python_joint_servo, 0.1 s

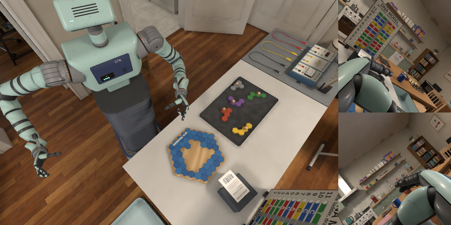R joints -37 67 1 109 32 56 80, 335 -422 147, 58 80 13, 77 -59 22, 81, tips 13 -10 103, 18 89 104, 3 90 105. L joints -8 34 -6 136 49 -24 88, 409 165 192, 37 -93 2, -93 -37 -1, 61, tips 13 11 103, 13 -89 104, 5 -37 63. Torso joints 246. Base. Camera 795 -47 930, -47 22 -85, 48 87 -4
right.servo_j([-0.648, 1.162, 0.020, 1.898, 0.560, 0.977, 1.399])
right.gripper.move(0.081)
right.move_thumb(0.013, -0.010, 0.103)
right.move_index(0.018, 0.089, 0.104)
right.move_middle(0.003, 0.090, 0.105)
left.servo_j([-0.133, 0.596, -0.102, 2.380, 0.860, -0.419, 1.532])
left.gripper.move(0.061)
left.move_thumb(0.013, 0.011, 0.103)
left.move_index(0.013, -0.089, 0.104)
left.move_middle(0.005, -0.037, 0.063)
torso.move(0.246)
base.move(0.000, 0.000, 0.000)

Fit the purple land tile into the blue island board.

right.servo_j([-0.646, 1.161, 0.018, 1.897, 0.560, 0.976, 1.399])
left.servo_j([-0.090, 0.606, -0.043, 2.303, 0.933, -0.490, 1.462])
left.move_thumb(0.013, 0.010, 0.103)
left.move_index(0.014, -0.089, 0.104)
